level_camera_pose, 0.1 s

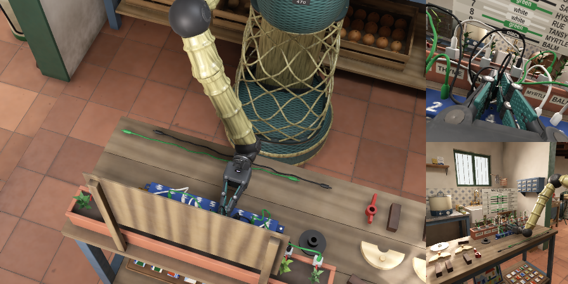R 35 1426 635, -33 4 -94, -95 0 33, 11. Base. Camera 2308, 0 85 52, 100 0 0
R509857409467504406405500533011 B500500500

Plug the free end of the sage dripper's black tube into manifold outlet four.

R509856410467504406405500533006
